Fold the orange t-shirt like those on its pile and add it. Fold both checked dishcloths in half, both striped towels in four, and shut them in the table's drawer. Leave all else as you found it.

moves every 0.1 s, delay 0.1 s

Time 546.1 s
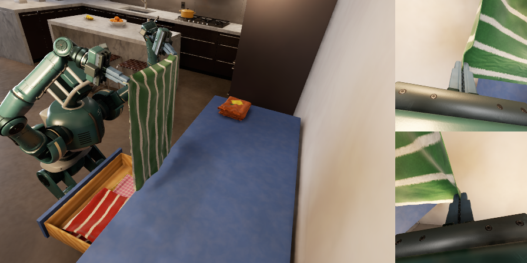C534 R456575428591531472528405488002e360611413 L487575504559528424471595512002e452629576

hold
hold
hold
hold
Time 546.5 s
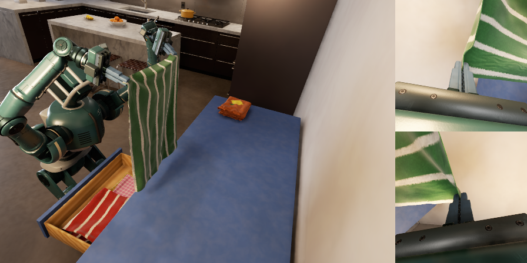C534 R455575428591531472528405488002e360611413 L487575504559528424471595512002e453629576

hold
hold
hold
hold
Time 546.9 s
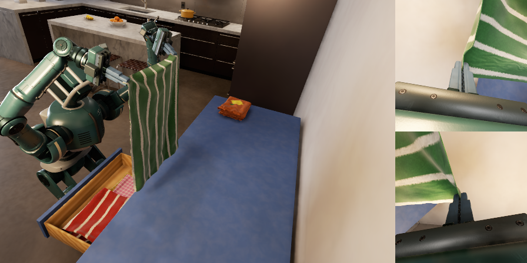C534 R456575428591531472528405488002e360611413 L487575504559528424471595512002e453629576

hold
hold
hold
hold
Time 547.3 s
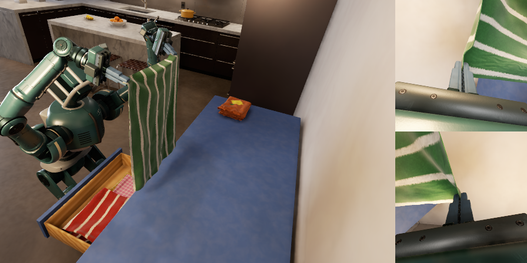C534 R456575428591531472528405488002e360611413 L487575504559528424471595512002e453629576

hold
hold
hold
hold
